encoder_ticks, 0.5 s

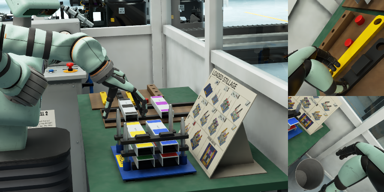R joints 63 146 -59 129 134 -47 17, 334 -444 280, -1 0 -100, 100 0 -1, 81, tips 13 -10 103, 18 89 104, 3 90 105. L joints 31 85 -35 41 138 -56 -37, 449 728 61, 0 9 -100, -100 0 0, 35, tips 12 -15 104, 18 -63 105, 4 -63 105. Torso joints 226. Base. Camera 197 -1641 648, 15 95 -26, 99 -17 -3
2766,3706,1373,3517,3578,1511,2244,81,13,-10,103,18,89,104,3,90,105,2399,3013,1652,2519,3618,1412,1627,35,12,-15,104,18,-63,105,4,-63,105,226,0,0,2048

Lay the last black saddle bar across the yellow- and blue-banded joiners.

2766,3705,1374,3516,3577,1511,2245,81,13,-10,103,18,89,104,3,90,105,2404,2971,1657,2479,3604,1423,1593,36,12,-14,104,18,-63,105,4,-63,105,226,0,0,2048
